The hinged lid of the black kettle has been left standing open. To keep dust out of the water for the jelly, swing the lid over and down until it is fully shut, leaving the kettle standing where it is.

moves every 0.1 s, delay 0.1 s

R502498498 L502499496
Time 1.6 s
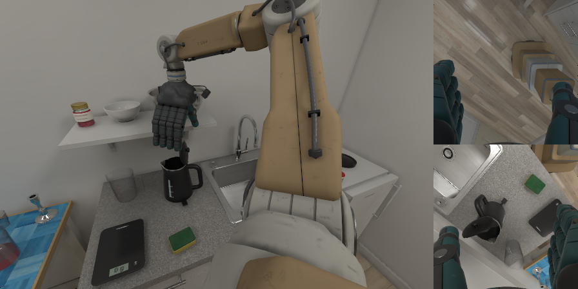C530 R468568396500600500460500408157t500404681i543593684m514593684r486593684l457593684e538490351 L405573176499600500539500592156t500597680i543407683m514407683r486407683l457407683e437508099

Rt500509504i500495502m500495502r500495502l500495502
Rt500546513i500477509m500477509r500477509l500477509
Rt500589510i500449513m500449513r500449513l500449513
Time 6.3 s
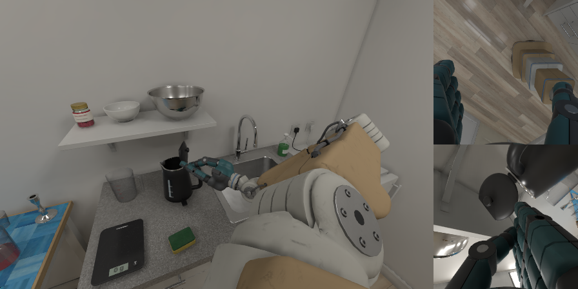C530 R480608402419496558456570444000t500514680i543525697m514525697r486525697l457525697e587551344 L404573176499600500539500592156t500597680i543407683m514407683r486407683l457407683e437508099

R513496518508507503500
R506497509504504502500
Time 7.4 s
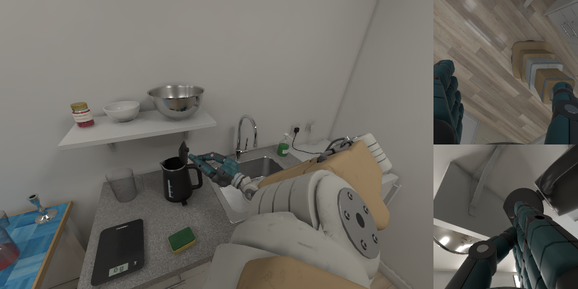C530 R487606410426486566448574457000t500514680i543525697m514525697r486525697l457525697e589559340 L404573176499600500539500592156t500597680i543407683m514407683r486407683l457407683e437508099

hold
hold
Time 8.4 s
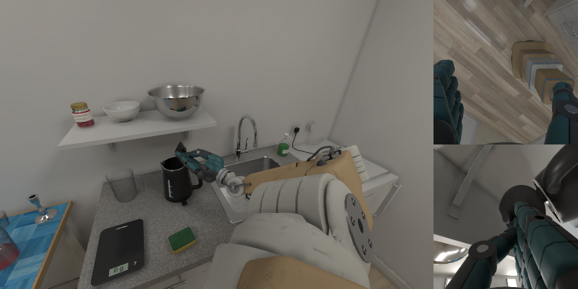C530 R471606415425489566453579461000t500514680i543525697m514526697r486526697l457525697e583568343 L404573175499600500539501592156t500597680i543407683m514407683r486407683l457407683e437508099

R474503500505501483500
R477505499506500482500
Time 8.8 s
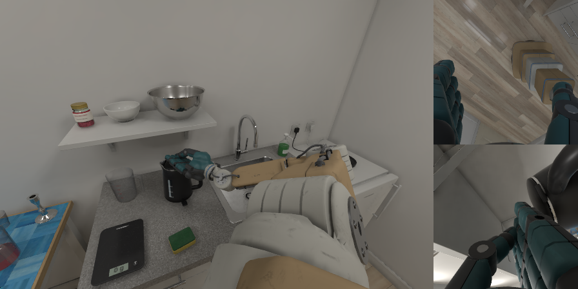C530 R459608415425502567474591468000t500514680i543525697m514526697r486526697l457525697e578570347 L405573176499600500539500592156t500597680i543407683m514407683r486407683l457407683e437507099

R487506498505500486500
R491505497503500490500
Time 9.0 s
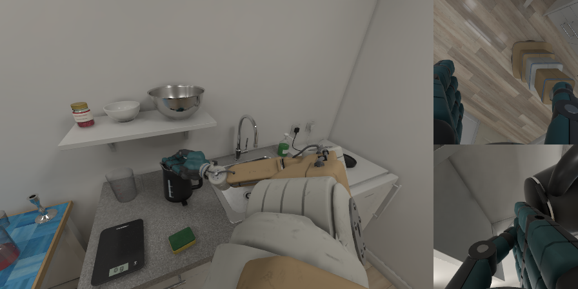C530 R454610416427510567488596473000t500514680i543525697m514526697r486526697l457525697e575573348 L405573176499600500539501592156t500597680i543407683m514407683r486407683l457407683e437507099

R496502497502500494500
hold
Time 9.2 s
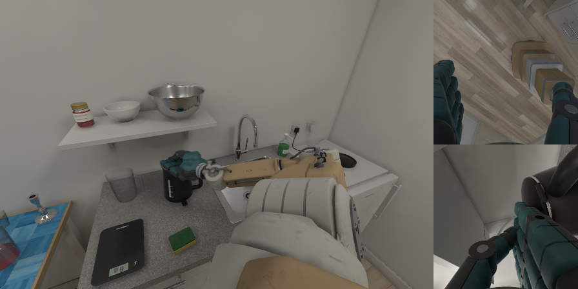C530 R453612415427513567494597475000t500514680i543525697m514526697r486526697l457525697e574574348 L405573176499600500539501592156t500597680i543407683m514407683r486407683l457407683e437507099

R501498499500500500500
hold
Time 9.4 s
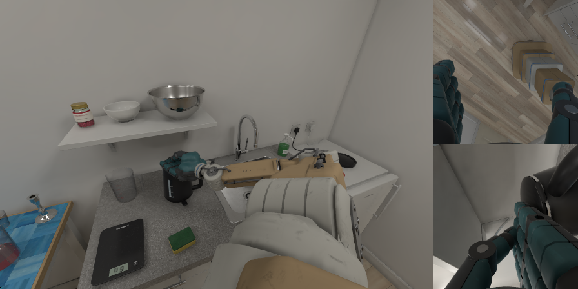C530 R452612415427514567496597476000t500514680i543525697m514526697r486526697l457525697e574574348 L405573176499600500539500592156t500597680i543407683m514407683r486407683l457407683e437507099

hold
R501500499
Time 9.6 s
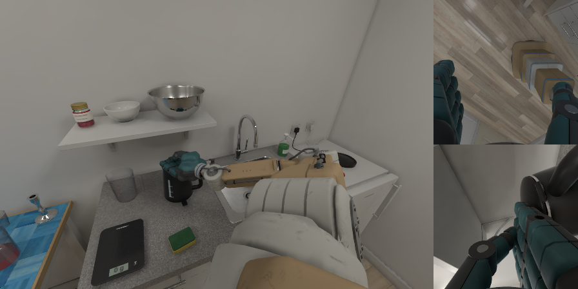C530 R452612415427514567495597475000t500514680i543525697m514526697r486526697l457525697e574574348 L405573176499600500539501592156t500597680i543407683m514407683r486407683l457407683e437507099

R501502499t500528477
R501504499
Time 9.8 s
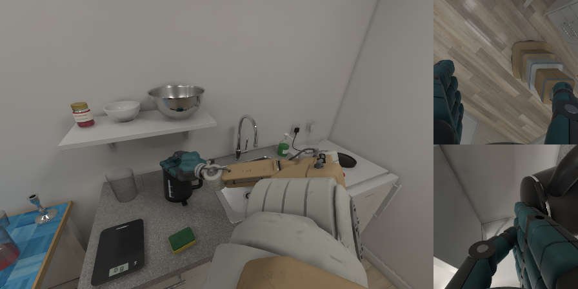C530 R452613415427514567495597475000t500514680i543525697m514526697r486526697l457525697e574576348 L405573176499600500539500592156t500597680i543407683m514407683r486407683l457407683e437507099

R501504498i500493499
R501497499i500492499
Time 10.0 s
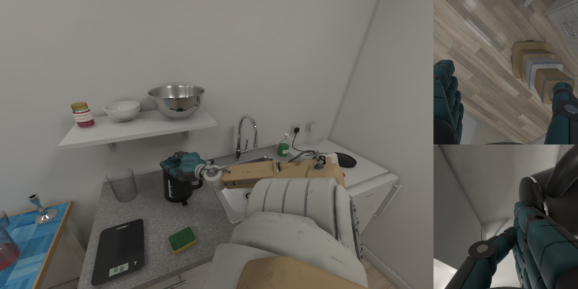C530 R452613416427513568495597476000t500513680i543524697m514525697r486525697l457524697e574577347 L405573176499600500539500592156t500597680i543407683m514407683r486407683l457407683e437508099

Ri500491499
Ri500486498
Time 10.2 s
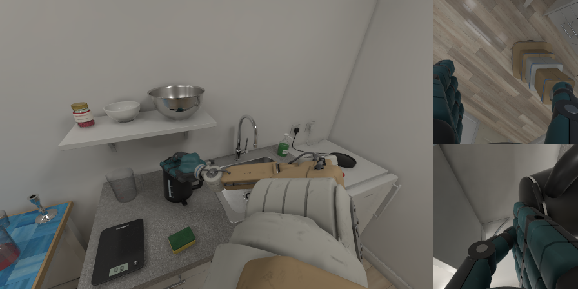C530 R452613416427513568495597476000t500513680i543525697m514525697r486525697l457525697e574577348 L405573176499600500539500592156t500597680i543407683m514407683r486407683l457407683e437508100

Ri500490498l500491499
R502498498i500494499
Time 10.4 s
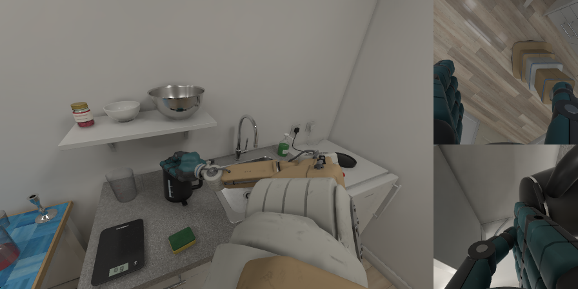C530 R452613415427514567495597475000t500514680i543525697m514525697r486525697l457525697e574576348 L405573176499600500539500592156t500597680i543407683m514407683r486407683l457407683e437508099

Ri500492499l500492499
R502496497i500491499
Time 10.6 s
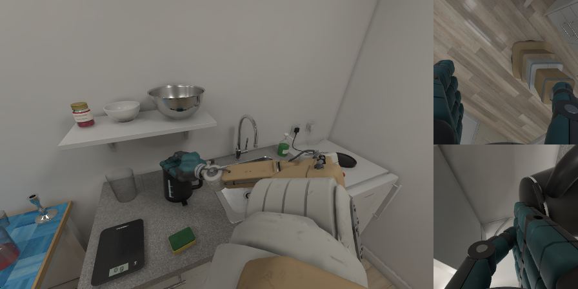C530 R452613415427514567495597475000t500514680i543525697m514525697r486525697l457525697e574576348 L405573176499600500539500592156t500597680i543407683m514407683r486407683l457407683e437507099

R505490493i500488498
R510485486i500491499
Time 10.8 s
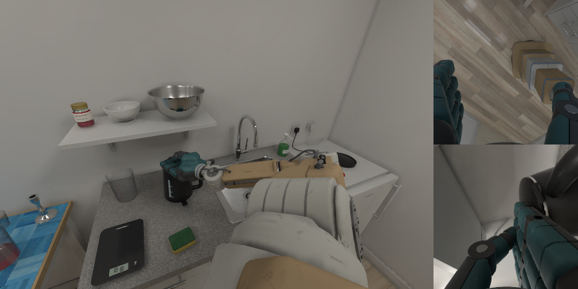C530 R453612415427514567495597475000t500514680i543525697m514525697r486525697l457525697e575572349 L405573176499600500539500592156t500597680i543407683m514407683r486407683l457407683e437507099

R519485474i500492499
R527489463
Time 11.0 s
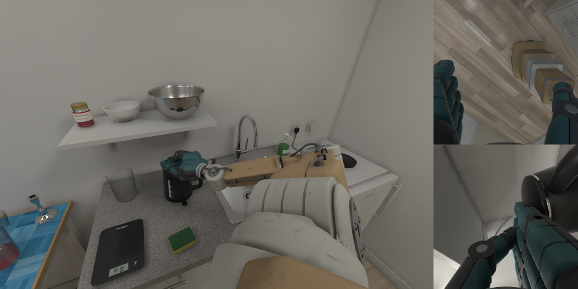C530 R455609411427514567495597475000t500514680i543525697m514525697r486525697l457525697e577563350 L405573176499600500539501592156t500597680i543407683m514407683r486407683l457407683e437507099

R531495458500500501500
R530500459
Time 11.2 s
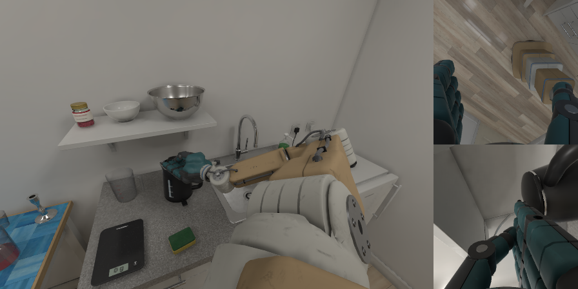C530 R460608405427514567496597475000t500514680i543525697m514525697r486525697l457525697e579557350 L405573176499600500539501592156t500597680i543407683m514407683r486407683l457407683e437507099

R525502466
R519502475
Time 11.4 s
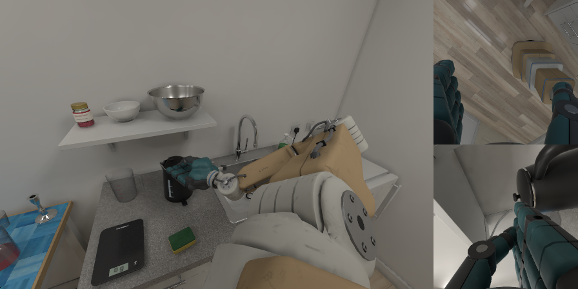C530 R466608396427514567495597474000t500514680i543525697m514525697r486525697l457525697e581551349 L405573176499600500539501592156t500597680i543407683m514407683r486407683l457407683e437507099

R510501487500500501500
Le499503499
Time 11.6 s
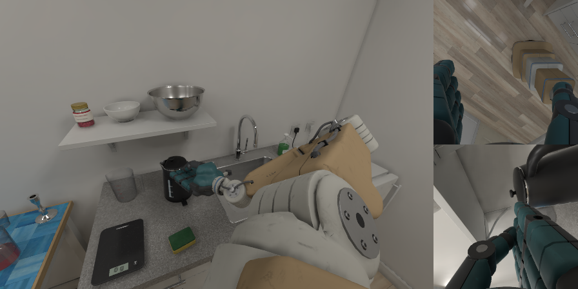C530 R471609390427514567495597475000t500514680i543525697m514525697r486525697l457525697e585551346 L404573176499600500539500592156t500597680i543407683m514407683r486407683l457407683e437506100

hold
hold
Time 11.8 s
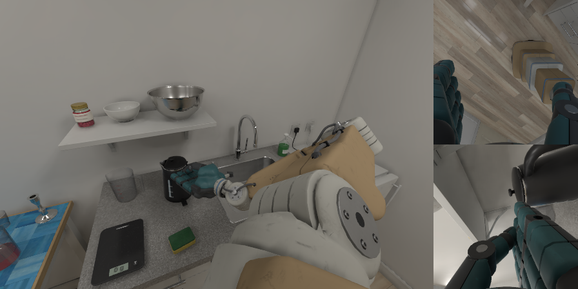C530 R471609390427514567494597474000t500514680i543525697m514525697r486525697l457525697e585552346 L404573175499600500539500592156t500597680i543407683m514407683r486407683l457407683e437507100

hold
hold
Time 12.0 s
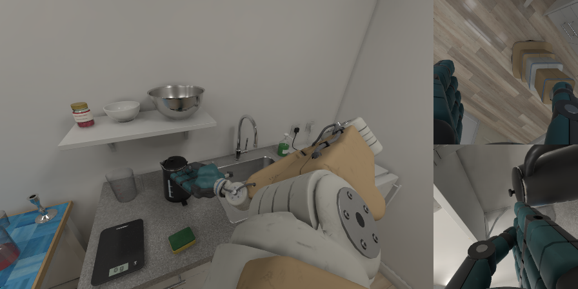C530 R471609390427513567494597474000t500514680i543525697m514525697r486525697l457525697e585552346 L404573175499600500539500592156t500597680i543407683m514407683r486407683l457407683e437507100

Rm500492499r500492499
hold
R501498499
Le498503499
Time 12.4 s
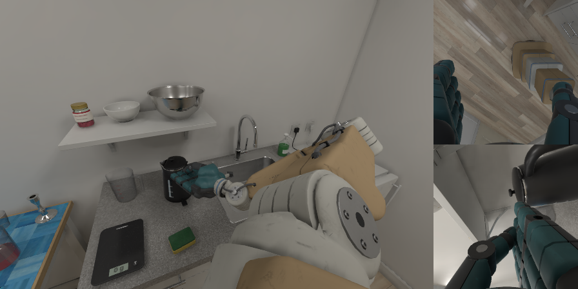C530 R471609390427513567494597474000t500514680i543525697m514525697r486525697l457525697e585551346 L404573176499600500539500592156t500597680i543407683m514407683r486407683l457407683e437507100

hold
hold
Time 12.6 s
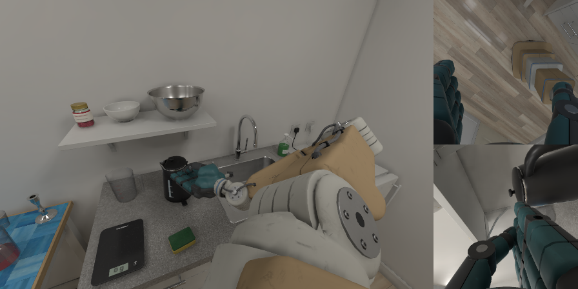C530 R471609390427513567494597475000t500514680i543525697m514525697r486525697l457525697e585552346 L404573176499600500539500592156t500597680i543407683m514407683r486407683l457407683e437508099

hold
hold
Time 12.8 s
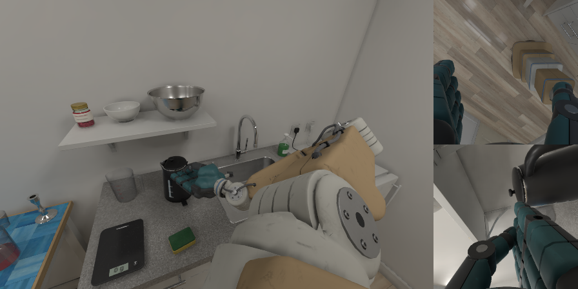C530 R471609390427513567494597475000t500514680i543525697m514525697r486525697l457525697e585552346 L404573176499600500539500592156t500597680i543407683m514407683r486407683l457407683e437508099

hold
hold
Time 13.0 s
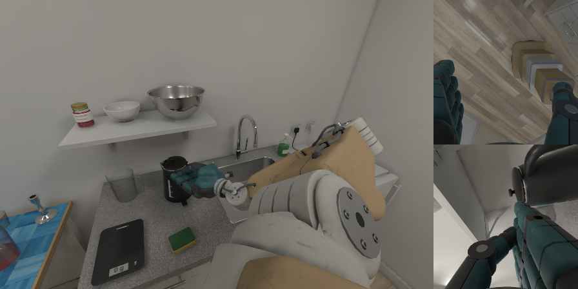C530 R471609390427513567494597475000t500514680i543525697m514525697r486525697l457525697e585552346 L404573176499600500539500592156t500597680i543407683m514407683r486407683l457407683e437508099

hold
Rt500529478
done
